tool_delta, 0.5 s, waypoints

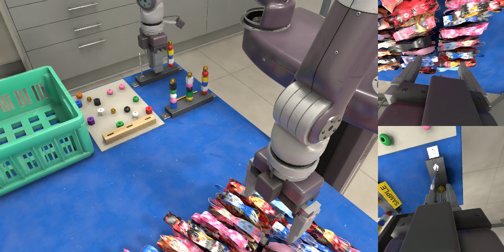R -109 521 852, 0 100 0, -55 0 83, 26. L 146 459 280, 0 100 0, -56 0 83, 94. Base. Camera 566, 0 68 73, 100 0 0

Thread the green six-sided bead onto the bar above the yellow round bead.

R507494412500499551500 L500499500500500500500 B500500500
